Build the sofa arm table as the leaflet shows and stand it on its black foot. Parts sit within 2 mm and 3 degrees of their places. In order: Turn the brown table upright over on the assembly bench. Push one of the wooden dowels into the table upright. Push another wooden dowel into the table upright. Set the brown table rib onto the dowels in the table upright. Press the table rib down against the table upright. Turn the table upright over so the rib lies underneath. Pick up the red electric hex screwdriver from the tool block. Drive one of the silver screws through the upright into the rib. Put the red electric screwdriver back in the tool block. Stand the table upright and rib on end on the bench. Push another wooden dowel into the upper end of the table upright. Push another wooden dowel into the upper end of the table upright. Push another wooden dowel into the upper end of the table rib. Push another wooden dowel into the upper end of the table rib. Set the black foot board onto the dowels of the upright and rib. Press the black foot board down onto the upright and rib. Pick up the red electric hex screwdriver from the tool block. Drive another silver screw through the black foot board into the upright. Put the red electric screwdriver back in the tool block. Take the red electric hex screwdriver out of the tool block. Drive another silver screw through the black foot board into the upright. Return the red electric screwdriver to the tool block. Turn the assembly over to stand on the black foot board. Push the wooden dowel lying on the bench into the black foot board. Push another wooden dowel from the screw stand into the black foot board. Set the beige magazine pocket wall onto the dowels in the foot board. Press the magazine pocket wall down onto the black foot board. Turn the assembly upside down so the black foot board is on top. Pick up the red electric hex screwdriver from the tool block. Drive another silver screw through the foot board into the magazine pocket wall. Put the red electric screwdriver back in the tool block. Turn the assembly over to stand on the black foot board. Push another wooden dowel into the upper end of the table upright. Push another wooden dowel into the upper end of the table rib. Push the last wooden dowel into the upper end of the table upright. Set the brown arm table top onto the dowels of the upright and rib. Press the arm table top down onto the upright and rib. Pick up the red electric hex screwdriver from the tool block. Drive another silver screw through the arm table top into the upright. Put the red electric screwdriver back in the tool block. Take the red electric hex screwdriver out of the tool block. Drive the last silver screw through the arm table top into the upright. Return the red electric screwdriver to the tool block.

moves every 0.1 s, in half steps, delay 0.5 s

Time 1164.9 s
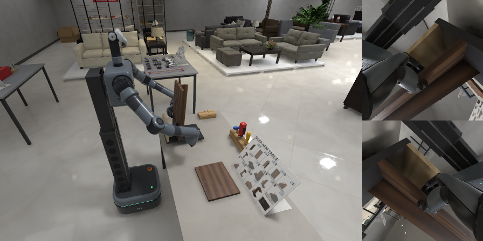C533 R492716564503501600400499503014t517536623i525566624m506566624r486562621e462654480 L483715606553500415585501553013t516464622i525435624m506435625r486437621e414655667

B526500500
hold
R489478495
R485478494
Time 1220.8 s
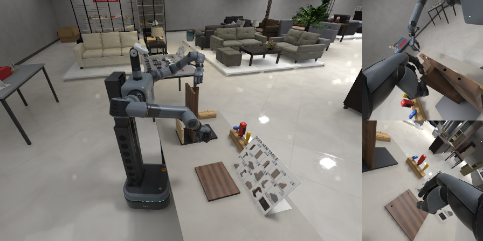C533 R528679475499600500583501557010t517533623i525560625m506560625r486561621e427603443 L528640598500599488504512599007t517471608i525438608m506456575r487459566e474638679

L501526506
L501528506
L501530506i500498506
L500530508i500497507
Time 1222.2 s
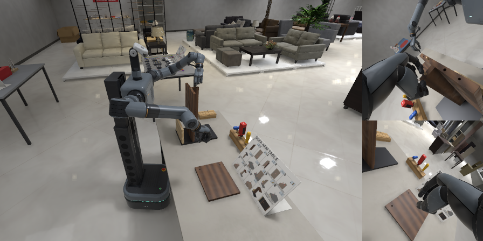C533 R528679475499600500582501557010t517533623i525560625m506560625r486561621e427603443 L528640598500599486504514599007t518470608i525438607m506456575r487459566e473638679

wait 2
Li501493508
L501540506i501492507
L501542506
Li501492507
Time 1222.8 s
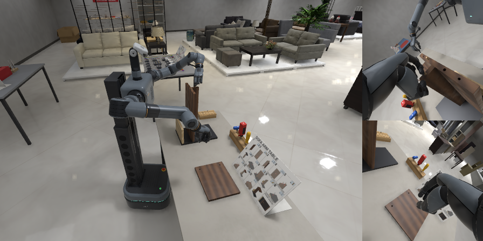C533 R528679475499600500582500557010t517533623i525560625m506560625r486561621e427603443 L528640598501599486504514599007t518470608i525439608m506456575r487459566e473639679

L501542504
Li501492508
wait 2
L502534502i501491508
L502526502
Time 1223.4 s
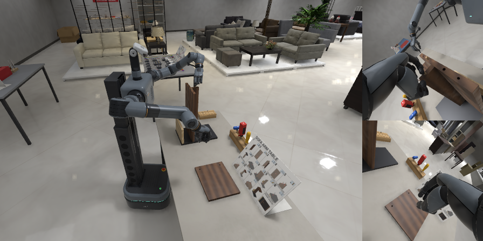C533 R528679475499600500582501557010t517533623i525560625m506560625r486561621e427603443 L528641599501599485504515599007t517470608i525438608m506456575r487459566e473639680

L502518502
L502512502
L500508500
L501498496t500499500i501495504
R500502498 L501474494i500496503
L500450500502498500500i500498501e512474494
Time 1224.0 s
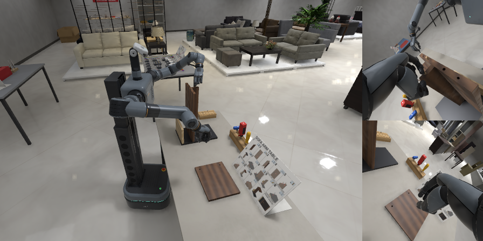C533 R528679475499600500582501557010t517533623i525560625m506560625r486561621e427603443 L528640599500599486504514599008t517471608i525437610m506456575r487459566e473639679

L497442524502492500500t500499500i500505496e494468507
L493448550502484500500i500506494e473470520
L489466577502474500500i500506495e444470537
L486484595502468502500i500503497
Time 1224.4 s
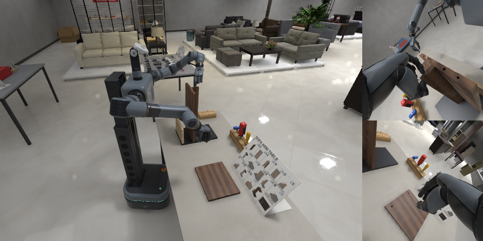C533 R528679476499600500582501557010t517533623i525560625m506560625r486561621e427603443 L528639600499599487504513599009t518470608i526432615m506456575r487459566e474638679

R500500502 L491498601503466503500
L499510596503464503500
L509528588503464503500
L519548576503466503500
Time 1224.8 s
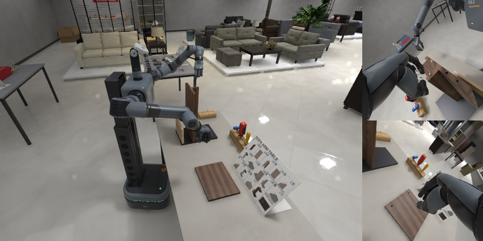C533 R528679475499600500583501557010t517533623i525560625m506560625r486561621e427603443 L528627606500599489495511599006t518469608i525436611m506456575r487459566e473632680

L533566561504468501500
L541578546504472501500
L545584537504474501500
L546586531504476501500
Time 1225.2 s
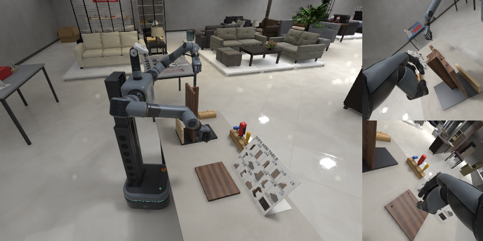C533 R528679475499600500582501557010t517533623i525560625m506560625r486561621e427603443 L526628628502600490469510595005t518469608i525438609m506456575r487459566e454626689

L547584529502478500500e502510500
L547584529502478500500
L547586529502476500500
L547586527502476500500
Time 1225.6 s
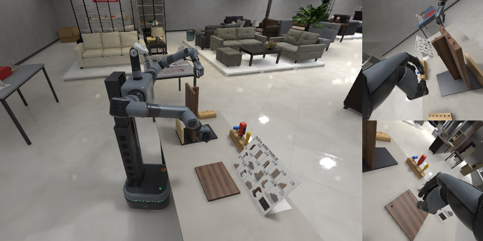C533 R528679475499600500582501557010t517533623i525560625m506560625r486561621e427603443 L535645641502600493446507584005t518469608i525438609m506456575r487459566e444630691

L547586527504476499500
L547586527504476499500
L548586525502476500500
L547586527502476500500
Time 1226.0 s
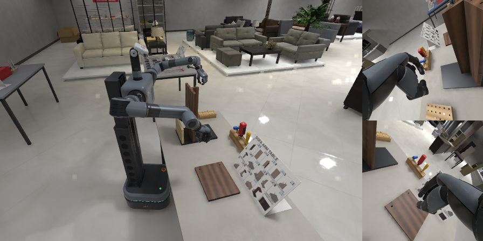C533 R528679475499600500582501557010t517533623i525560625m506560625r486561621e427603443 L544661647502600494434505575005t518469608i525438609m506456575r487459566e445632691

L547586527502478498500
L548584525502478498500
L548584525504476499500
L548584525504476499500
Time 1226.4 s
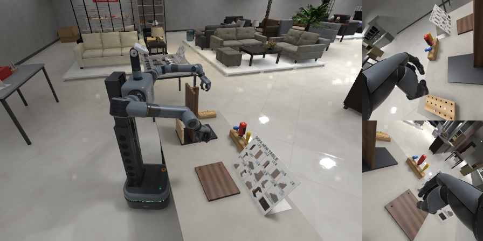C533 R528679475499600500582501557010t517533623i525560625m506560625r486561621e427603443 L555682655501600496420503560005t518469608i525438609m506456575r487459566e450642690

L548584525502478500500
L550586526502478500500
L550584526504476499500
L548584523504476499500
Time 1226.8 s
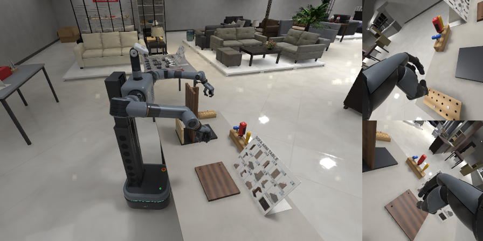C533 R528679475499600500582501557010t517533623i525560625m506560625r486561621e427603443 L564698661501600497411502546005t518469608i525438609m506456575r487459566e454649687

L550584524504478499500
L547580521504480499500
L530572511502488498500
L512564501502496498500
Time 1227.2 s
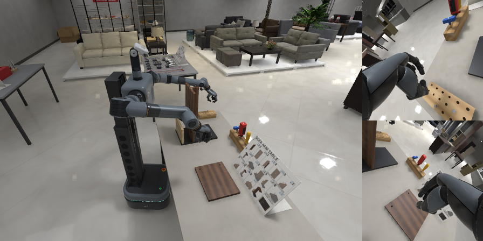C533 R528679475499600500582501557010t517533623i525560625m506560625r486561621e427603443 L574716668500600498405500530005t518469608i525438609m506456575r487459566e462659681

L503550497
L501538496
L503520497
hold
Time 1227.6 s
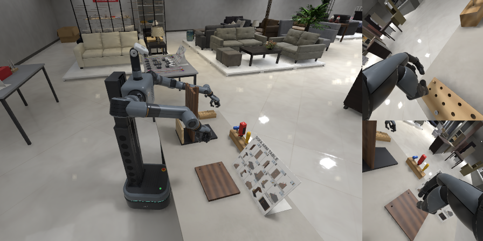C533 R528679475499600500582501557010t517533623i525560625m506560625r486561621e427603443 L584735674499600500401499514005t518469608i525438609m506456575r487459566e473667669

hold
hold
L498510500
L499520496
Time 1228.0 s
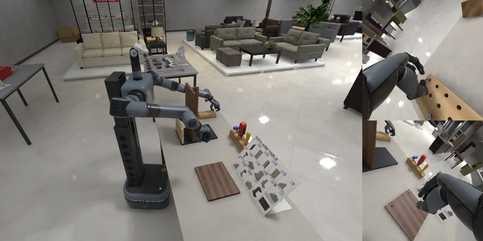C533 R528679475499600500582501557010t517533623i525560625m506560625r486561621e427603443 L584745674500600500401500513005t518469608i525438609m506456575r487459566e477670663

L501522496
L500522498
L500516498
L500510498
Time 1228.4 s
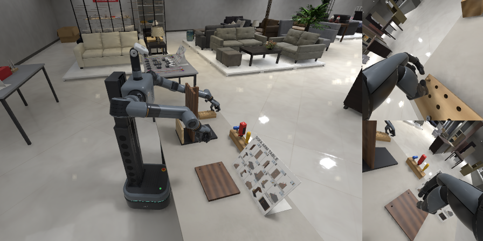C533 R528679475499600500582501557010t517533623i525560625m506560625r486561621e427603443 L584746674500600501401500513005t518469608i525438609m506456575r487459566e478671662

L500508500
L500508502
hold
hold
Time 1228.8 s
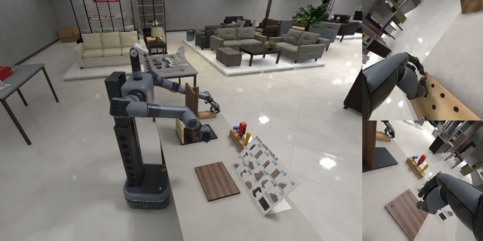C533 R528679475499600500582501557010t517533623i525560625m506560625r486561621e427603443 L584751673500600501401500513005t518469608i525438609m506456575r487459566e479671659

hold
L498502500t500499500i500502500
L498500500t500497500i500504500
hold
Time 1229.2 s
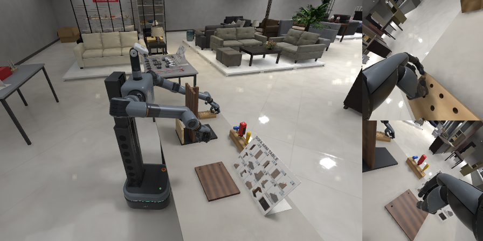C533 R528679475499600500582501557010t517533623i525560625m506560625r486561621e427603443 L585752673500600501401500513005t518469607i525439609m506456575r487459566e481672657

Lt500496500i500504500
Li500504500
Lt500497500i500504500
L500500502t500501500i500501500
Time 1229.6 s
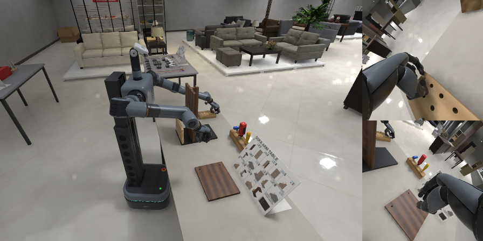C533 R528679475499600500582501557010t517533623i525560625m506560625r486561621e427603443 L584752673500600501401500513003t518468607i525440609m506456575r487459566e480672658

Lt500499499i500501499m500500499r500500499
Lt500498498i500502498m500500497r500500497
Lt501496498i500504498
Li500503499m500500497r500500497
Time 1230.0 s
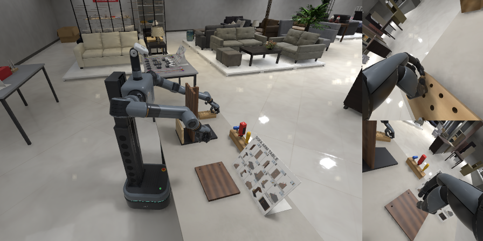C533 R528679475499600500582501557010t517533623i525560625m506560625r486561621e427603443 L584752673500600501401500513000t518465608i525445609m506456575r487459566e480672658

Lm500500497r500500497
Lt500497499m500500497
Lm500500497r500500497
L500496500t500498500i500502499m500500497r500499498
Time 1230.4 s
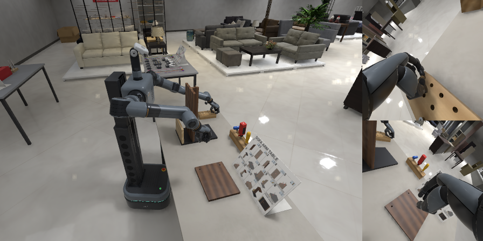C533 R528679475499600500582501557010t517533623i525560625m506560625r486561621e427603443 L584752673500600501401500513000t517465607i525445608m506456573r487459565e480672658

L500494500
L498492500m500500499
L500490500m500500501r500500501
L500494500
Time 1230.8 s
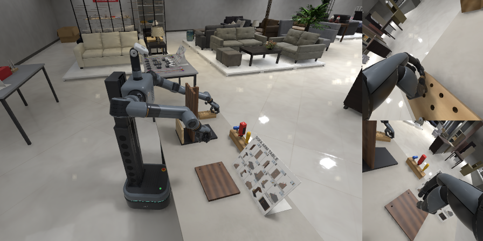C533 R528679475499600500582501557010t517533623i525560625m506560625r486561621e427603443 L584752673500600501401500513000t517464607i525445608m506456569r487459561e480672658

hold
hold
hold
hold
